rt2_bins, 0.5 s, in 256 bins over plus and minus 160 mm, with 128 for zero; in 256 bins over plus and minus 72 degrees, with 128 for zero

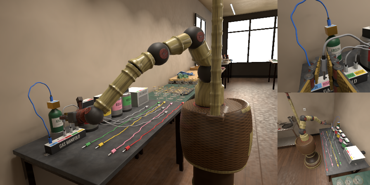R 687 507 957, 96 -16 -21, -20 -97 -15, 16. Base. Camera -141 1105 1265, 50 -84 -21, -87 -50 -6

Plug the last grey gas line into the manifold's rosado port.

0 183 129 90 112 114 144 255 128 128 128
